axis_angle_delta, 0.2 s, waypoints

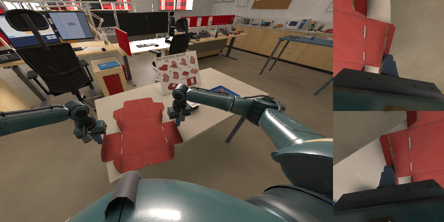R 486 -197 68, 0 -1 -100, 1 100 -1, 0. L 487 211 65, 0 -1 -100, 1 100 -1, 0. Base. Head -16 43. Camera 108 -23 549, 70 -20 -68, -27 -96 0

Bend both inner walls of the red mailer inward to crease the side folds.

right position: 0.0 -1.7 -1.6; rotation: -0.15 0.41 0.90 0.2
left position: -0.1 1.6 -1.5; rotation: -0.35 0.71 -0.61 0.6
base: 0.0 0.0 0.0
head: 0.1 0.0
